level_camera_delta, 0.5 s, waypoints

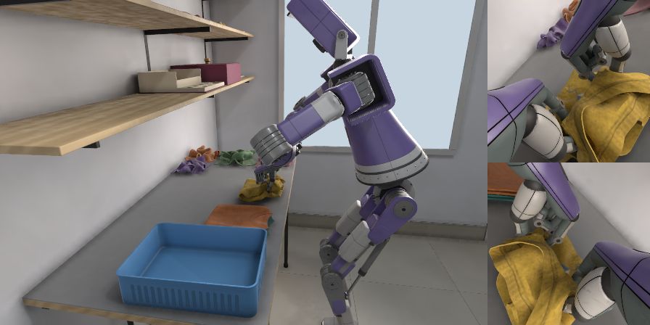R 100 521 1304, -2 100 -1, -96 -2 -26, 0, tips 15 41 123, 17 56 125, 7 45 63, -11 43 56. L 75 521 1205, -1 100 1, 76 2 -66, 0, tips 17 -39 123, 21 -59 125, 6 -45 63, -10 -43 56. Base. Camera 569, -1 32 95, 100 3 0

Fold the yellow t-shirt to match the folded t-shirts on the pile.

R492469502501501498500t503520491i503478490m500500500r500500500 L493469502499500499500t501479491i499522490m500500500r500500500
